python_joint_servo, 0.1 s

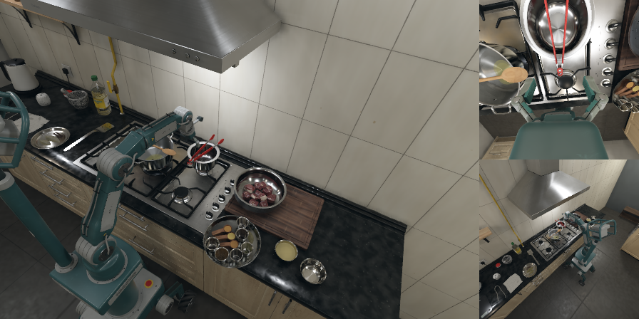R joints 5 24 70 0 71 0, 611 -52 1147, 26 -3 -97, -9 -100 0, 70. Base. Camera -222 -668 2038, 67 28 -69, 46 -88 9
arm.servo_j([0.088, 0.412, 1.221, -0.002, 1.245, 0.004])
arm.gripper.move(0.070)
base.move(0.000, 0.000, 0.000)

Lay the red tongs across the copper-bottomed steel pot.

finish()
